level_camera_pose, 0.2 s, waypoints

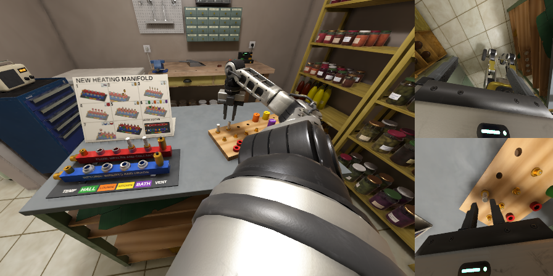R 103 329 576, -1 100 0, 96 1 -28, 28. L -359 108 -195, 0 100 0, 47 0 88, 110. Base. Head -62 38. Camera 426, 0 62 78, 100 0 0
R526582394499600500596501472028 L410527201500600500547500588110 B500500500 E500500

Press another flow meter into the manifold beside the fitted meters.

R527583394500600500596500472028
